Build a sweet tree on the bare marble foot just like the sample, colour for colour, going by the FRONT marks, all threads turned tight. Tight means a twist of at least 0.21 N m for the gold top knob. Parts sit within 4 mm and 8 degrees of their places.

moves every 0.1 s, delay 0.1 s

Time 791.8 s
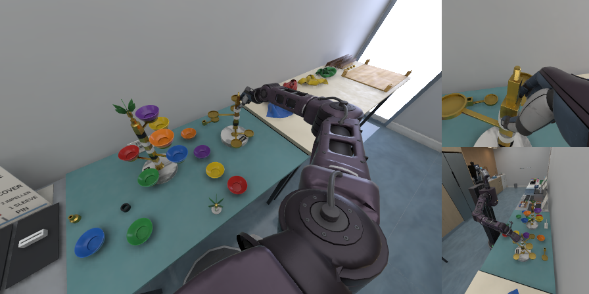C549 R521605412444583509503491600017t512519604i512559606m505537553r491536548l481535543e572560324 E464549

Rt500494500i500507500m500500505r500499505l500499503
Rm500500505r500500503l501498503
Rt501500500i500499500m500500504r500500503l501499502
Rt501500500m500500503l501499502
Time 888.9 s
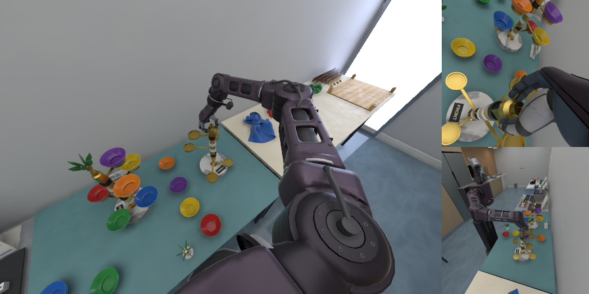C549 R489612375521598506407522470031t513517605i520560605m505560605r492534556l482533550e545554335 E464549

Rt500507499i499498500m500498499r500500498l500501499
Rt501512497i499496499m500496498l501500498
Rt501512497m500495498r500500497l501500498
Rt501514497i500494499m500493498l501500498
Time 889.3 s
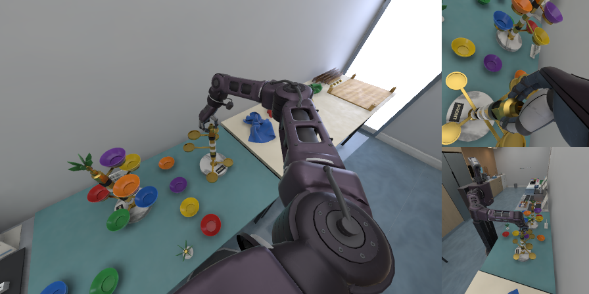C549 R489612375521598506407522470027t513519604i520558605m505559605r492534554l482533549e545554335 E464549

Rr500500498l500500498
R499499498500506500500r500500498l500500498
R499499499500517500500r500500498l500500498
R499499499501532499500r500500498
R499499500501548499500r500500498l500500498e520490496
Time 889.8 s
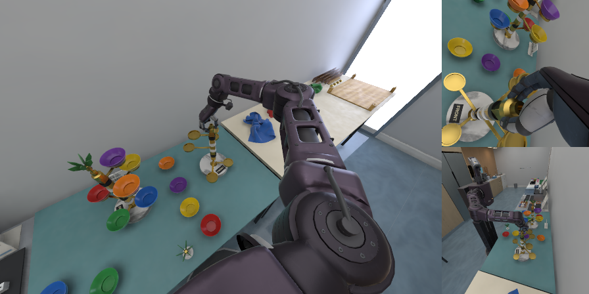C549 R489612375522598503404522482026t512519604i520557605m506558605r492534551l482533545e548554334 E464549

R499499501501558500500
R500499501500564501500r500501498l500501499
R500499500500565501500e509489497
R500499500500564500500
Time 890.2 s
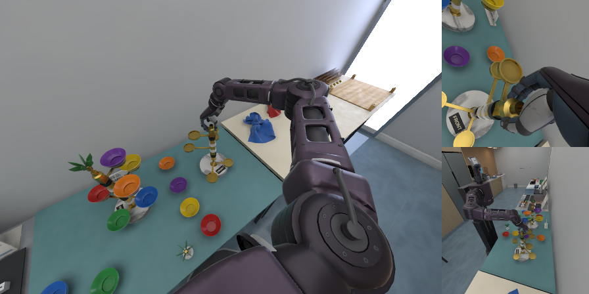C549 R489613376519597488417522551026t512519604i520557605m506558605r492534548l482534544e554550333 E464549

R501499500500564500500
R501499500500565500500t504513497r499501499l500501499e485491504
R501499500500558500500
R501499499500547499500
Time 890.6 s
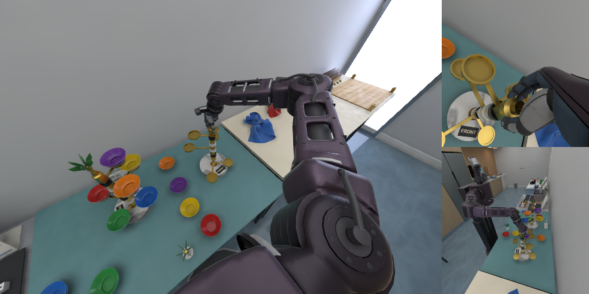C549 R489612376506597479470522593026t511519604i520557605m506559605r492535548l482534543e552547333 E464549

R500499499500532499500
R500499499500517499500
hold
hold
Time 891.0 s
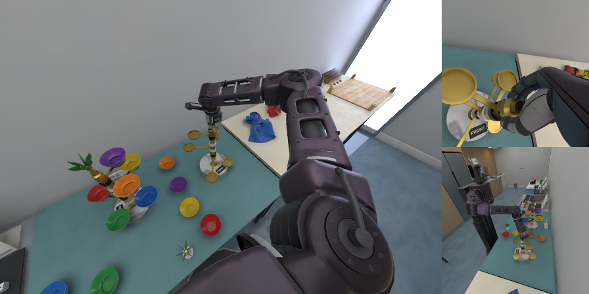C549 R489612376496598478515522596026t512519604i520557605m506559605r491536547l482535543e547546334 E464549

hold
Rt502507499i499497499m500497499
Rt499500500i500499500m500499500
Rt500498500i500502500m500502500
Rt500496500i500504500m500504500
Rt501494500i500508500m500507500r500500501l500500501
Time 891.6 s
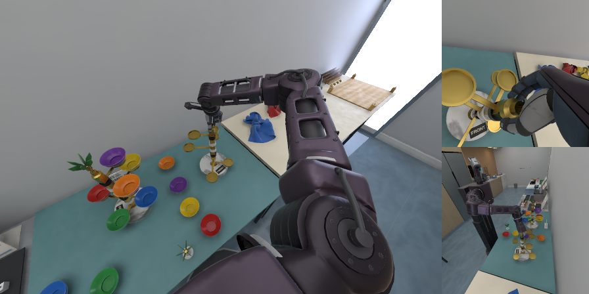C549 R489612376496598478516522596030t512517605i520559605m506560605r491536547l482535543e547546334 E464549

Rt501496500m500506500r500498503l501498502
Rm500503500r500499505l500498504
Rr500499503l500499503
Rr500500502
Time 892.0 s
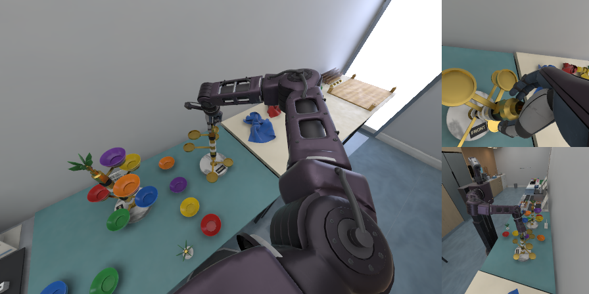C549 R489612376496597478516522596041t513513605i520566605m506566605r491534551l482533546e547546334 E464549

R500499498r500500502l500500501
R499499498500494500500l500500501
R499499498500483500500r500500502l501500501
R499499498500467500500r500500502l501500501
R499500498500452500500l500500501
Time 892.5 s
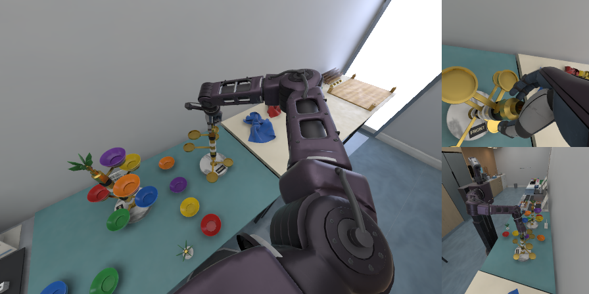C549 R489612376498597478508522597041t513513605i520566605m506566605r491534553l482533548e548546334 E464549

R498500497500441500500l500500501e517502495
R498500497500437501500r500500501l500500501
R498499497500436501500
R499499497500436501500l501500501
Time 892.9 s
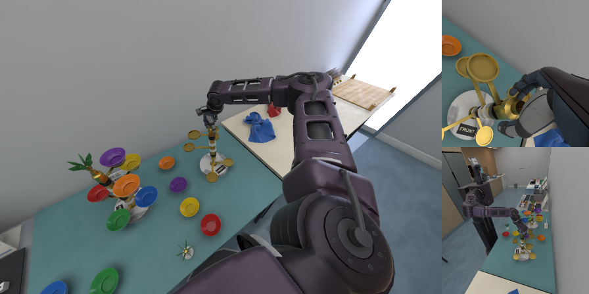C549 R489612375513597481445523580041t513513605i520566605m506566605r491534555l482533549e553547333 E464549

R499499497500436500500
R499499497500436500500l500500501
R499499497500441501500e480508506
R500499497500453501500
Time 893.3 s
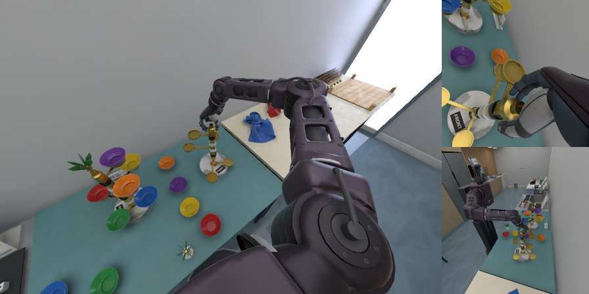C549 R489612375523597496404523515041t513513605i520566605m506566605r492534556l482533550e551552333 E464549

R500499497501468501500
R500499498501484500500
hold
hold
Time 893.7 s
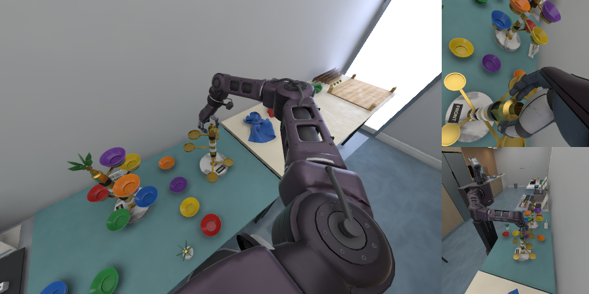C549 R489612375521598507407522470041t513513605i520566605m506566605r492534556l482533550e546553335 E464549

hold
Rt500505500i499495500m500495500
hold
Rt500505500i500495500m500495500
Rt500505500i500495500m500495500
